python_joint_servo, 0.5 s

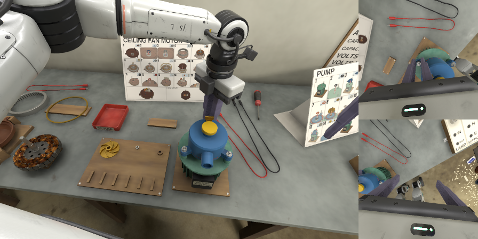R joints 107 62 -81 114 -72 108 -94, 380 -280 308, 0 0 -100, -50 -86 0, 128. L joints 106 9 -109 75 -70 79 20, 506 18 182, 0 0 -100, -66 -75 0, 18. Torso joints 373. Base. Head 15 48. Camera 146 20 560, 65 17 -74, 26 -97 0
right.servo_j([1.869, 1.077, -1.418, 1.997, -1.259, 1.884, -1.635])
right.gripper.move(0.128)
left.servo_j([1.843, 0.149, -1.907, 1.307, -1.228, 1.371, 0.354])
left.gripper.move(0.018)
torso.move(0.373)
base.move(0.000, 0.000, 0.000)
head.move(0.264, 0.836)

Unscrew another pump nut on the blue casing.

left.servo_j([1.838, 0.148, -1.898, 1.305, -1.236, 1.376, 0.294])
left.gripper.move(0.000)
head.move(0.266, 0.835)
